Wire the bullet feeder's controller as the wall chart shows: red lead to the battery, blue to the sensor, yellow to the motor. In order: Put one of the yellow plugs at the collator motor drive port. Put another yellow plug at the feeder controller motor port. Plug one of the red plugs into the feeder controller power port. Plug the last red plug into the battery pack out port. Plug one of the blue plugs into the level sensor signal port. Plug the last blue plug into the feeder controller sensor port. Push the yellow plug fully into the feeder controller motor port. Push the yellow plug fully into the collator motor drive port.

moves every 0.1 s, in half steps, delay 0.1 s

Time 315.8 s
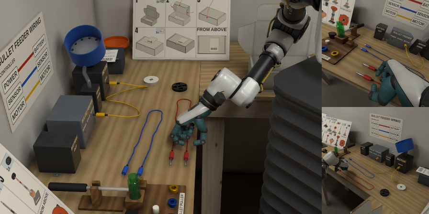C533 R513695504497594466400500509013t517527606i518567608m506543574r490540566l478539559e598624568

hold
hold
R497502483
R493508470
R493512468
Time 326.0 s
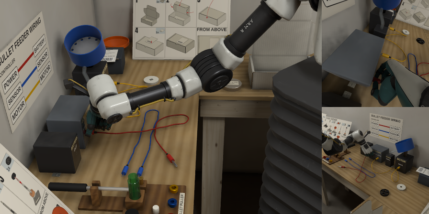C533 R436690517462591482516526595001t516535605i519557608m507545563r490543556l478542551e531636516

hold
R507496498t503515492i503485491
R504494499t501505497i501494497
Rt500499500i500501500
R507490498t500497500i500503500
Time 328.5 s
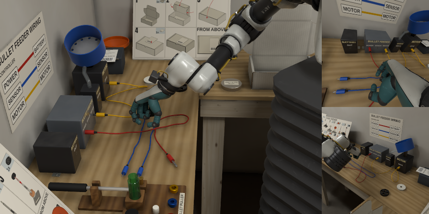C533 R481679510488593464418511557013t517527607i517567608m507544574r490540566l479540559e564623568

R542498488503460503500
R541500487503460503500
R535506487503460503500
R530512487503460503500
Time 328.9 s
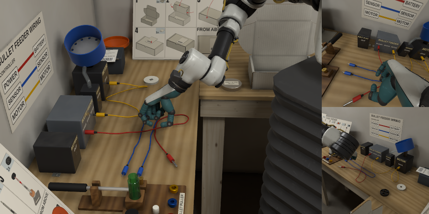C533 R491679508496593464405508531013t517527607i517567608m507544574r490540566l479540559e560606579

R524516487503460503500
R520520488501460504500
R515524487501460504500
R511528489500460506500
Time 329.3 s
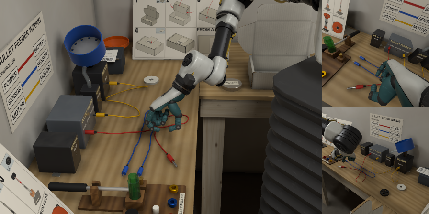C533 R496683506504594466400506503013t517527607i517567608m507544574r490540566l479540559e558599581

R507530487499460504500
R506532489499460504500
R503532489500462503500
R501530490501466504500
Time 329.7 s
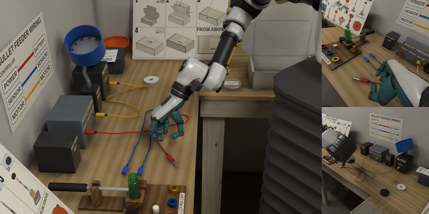C533 R498690504511594467403502475013t517527607i517567608m507544574r490540566l479540559e565608579

R500524492499472504500
R501516493500478503500
R501508496500488503500
hold
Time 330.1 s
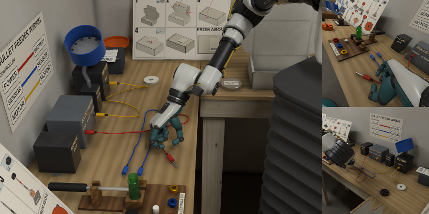C533 R498694503515594469409500458013t517527607i517567608m507544574r490540566l479540559e567613577

hold
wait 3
R497498497
hold
hold
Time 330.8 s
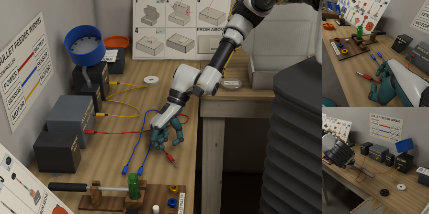C533 R498695503514594469410500457013t517527607i517567608m507544574r490540566l479540559e567614576

hold
R501504482501500499500
R502510469
R504510465
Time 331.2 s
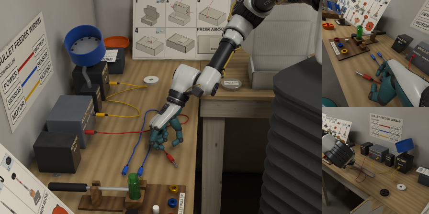C533 R498695502515594469410500457013t517527607i517567608m507544574r490540566l479540559e568615575

R502510475501498501500
R500512483
R501514490
R500514494
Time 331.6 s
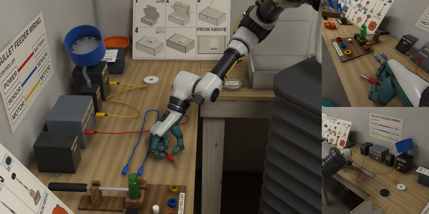C533 R498698497514594470410500457013t517527607i517567608m507544574r490540566l479540559e572624569

R500514497
R500512497
R500510497
hold
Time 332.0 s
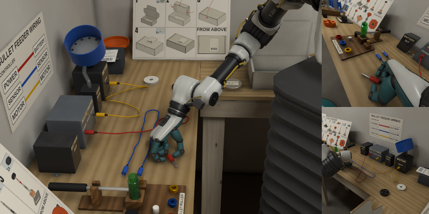C533 R498701497514594470410500457014t517527606i517567608m507544574r490540566l479540559e574628567

hold
Rt500505500i501495500
hold
hold
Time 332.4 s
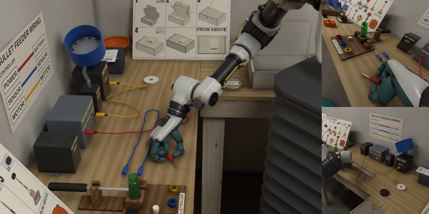C533 R498701497514594470410500457013t518527606i517566607m507544574r490540566l479540559e574628566

Ri500496501
Ri500496501
Rt499502501i500496501
Rt499503501i500495501
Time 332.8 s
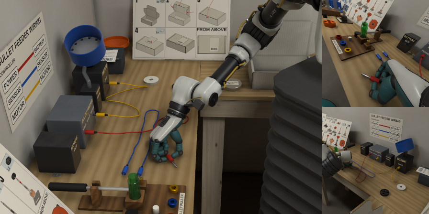C533 R498701496514594470410500457006t518532606i518561608m507544574r490540566l479540559e574628566

Rt499504500i500495500
Rt500501499i500498499
Rt500505497i501495496m500500498r500501498l500500498
Rt501509495i502491494m500500497r500500497
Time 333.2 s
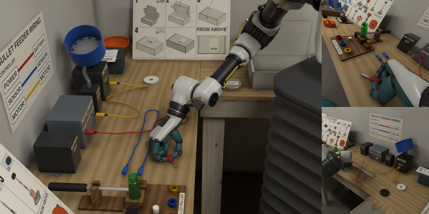C533 R498701496514594469410499457003t518533606i518558608m507544574r490540566l479540559e574628566

Rm500500497l500500497
R501500501t501509496i502490496m500500497r500500497
R501480501501502499500m500500497r500500497l501501498
R500456500500504497500m500500497r500500497l501501498
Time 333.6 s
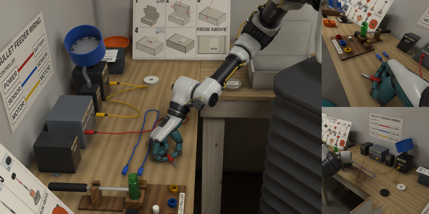C533 R498702497514594470410500457001t518534605i519558607m507544570r490540563l479540557e574628566

R499440496500514497500t500507497i501492496m500500497r500500497l501501498
R497436494500524497500t500504498i500495497m500500497l500500498
R494436494500532497500t500504499i500495498m500500497r500501497l500500498
R490438496501536496500t501505498i501494497m500500497l500500498
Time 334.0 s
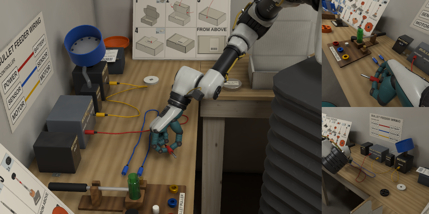C533 R498692497513594469406502465001t518534606i519558608m507544566r490540559l479541554e571620572

R484448496501538496500t501506497i502493496l500500498
R479458493499538496500t501508496i502492495m500501498r500501499l500501498
R474470492499538496500i501491495
R473480490499538496500i501492496r499501499l500501499
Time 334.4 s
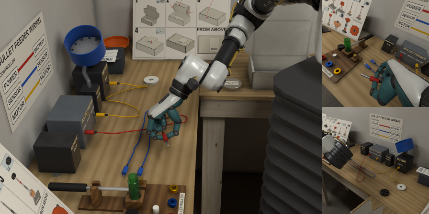C533 R495681496507594466401504491002t518534606i519558607m507544563r490541557l479541552e567616575

R470488490499540496500t500504498i500496498r499501499
R467490491499540496500
R466494492499538496500r500501499
R466498492497538497500t501503498
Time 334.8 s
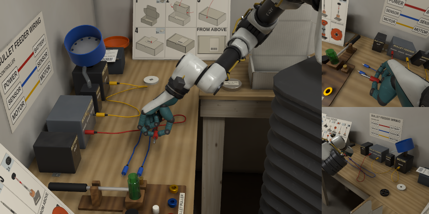C533 R488678495500593463402507518002t518534606i518558607m507545563r490542556l478542551e570628566

R465500491497538497500
R466498489497538497500
R465498491499538496500
R465498491499538496500
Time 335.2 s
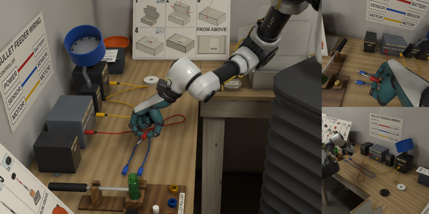C533 R481678494492592462411511544002t518534606i518558607m507545563r490543556l478542551e570640551

R465498491497538497500
R467498491496538496500
R466498492496538496500
R465498491499538496500
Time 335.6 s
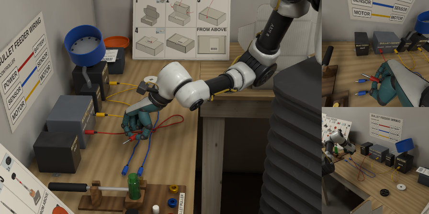C533 R473678492485591463426515566002t518534606i518558607m507545563r490543556l478542551e566646537

R465498491499538496500
R466498489497538497500
R467498491497538497500
R467498491499538496500
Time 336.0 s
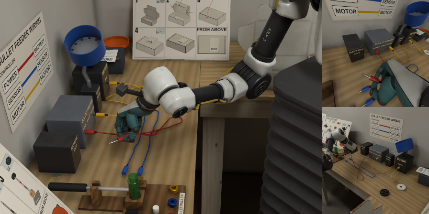C533 R465678491478591466447518583002t518534606i518558607m507545563r490543556l478542551e559649524

R469500492499538496500
R469504492497536497500
R473508493499532499500
R476512496499530499500
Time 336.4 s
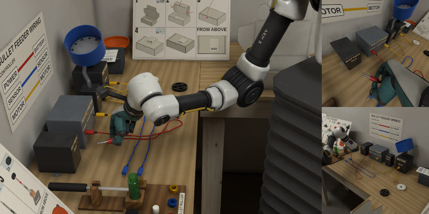C533 R458679490472591471471521593002t518534606i518558607m507545563r490543556l478542551e551648512

R477516497497528500500
R480522497497528500500
R482530499497526500500
R482534499497526500500
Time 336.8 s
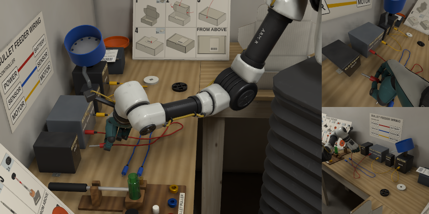C533 R453683489467591475491523597002t518534606i518558607m507545563r490543556l478542551e546646506

R486530500497522500500
R489522500497518500500t500504498i501495498
R494512500
R500502500499504501500
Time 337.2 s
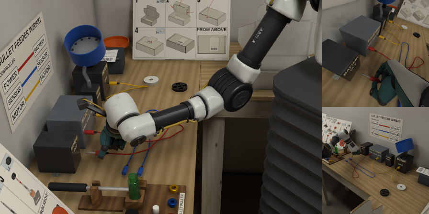C533 R449690489463591479507525597002t518534606i518558608m507545563r490543556l478542551e541643501

hold
hold
hold
hold
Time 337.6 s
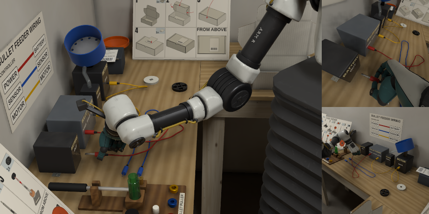C533 R449691489463590479508526596002t518534606i518558608m507545563r490543556l478542551e541643501

hold
R503494500
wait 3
R492496503501504499500
R479496505501506499500
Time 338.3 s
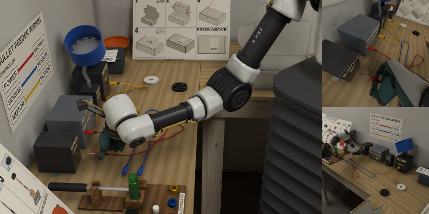C533 R449690489463590479508526596002t518534606i518558608m507545563r490543556l478542551e541643501

R473496505
R477498503500502500500
R479496502
R483494500
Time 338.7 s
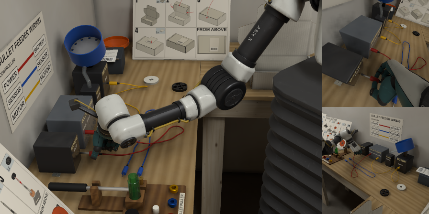C533 R444691491463591481511525596002t518534606i518558608m507545563r490543556l478542551e536640499

R490496499
R497496500
hold
hold
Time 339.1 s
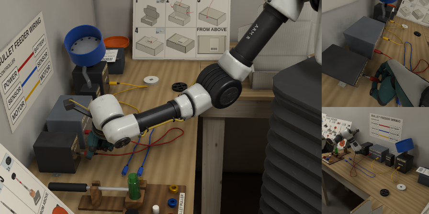C533 R441691491463591481512525596002t518534606i518558608m507545563r490543556l478542551e534638497

R497496500t500506497i501493496l500500501
R490496499t501508496i502491495
R486494497t501509496i502490495
R487492499
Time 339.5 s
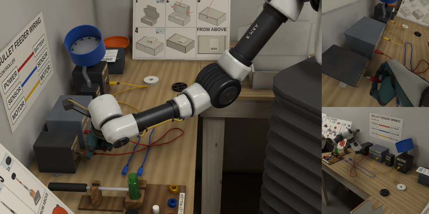C533 R440691491463591481511525596002t518534606i518558607m507545563r490543556l478542551e533637497

R487492499t501511495i502489495
R484492499t501513493i502487493l501500500
R483494497t502515492i502485491
R483492497t502516491i501483489
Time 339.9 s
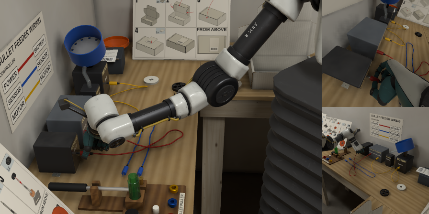C533 R438690491463591481512525596001t518535606i521558608m507545563r490543556l478542551e531636496

R482490496t503517490i501481487
R479490496t504518490
R477490497
R475490498t504518490
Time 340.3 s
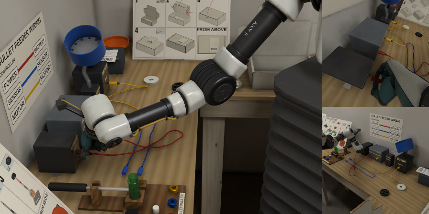C533 R436690491463591481512525596001t516536605i518558607m507545563r490543556l478542551e529634494

R476490496
R480490495
R484490496
hold
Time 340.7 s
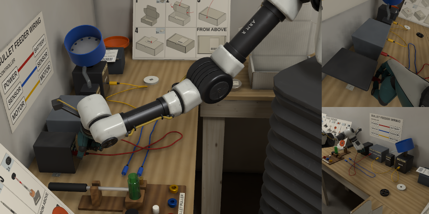C533 R434690491463591481512525596000t515536605i518558607m507545563r490543556l478542551e526632493

R491492497
R499494499
R506496500
R513498501
